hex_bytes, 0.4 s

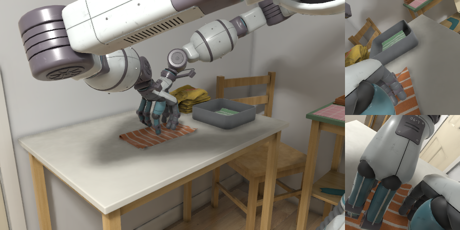R -64 396 1174, 0 100 0, -82 0 -57, 51, tips 21 23 153, 30 94 155, 6 94 155. L -27 395 1089, 0 100 1, -66 1 -75, 50, tips 21 -23 153, 30 -94 155, 6 -93 155. Camera 439, 0 30 95, 100 0 0

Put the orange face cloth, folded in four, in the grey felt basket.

81C8CE8838018026C290E7FF7F28008008008008008008007FC79C88680780292390A7FE80D8008008008008007F4801
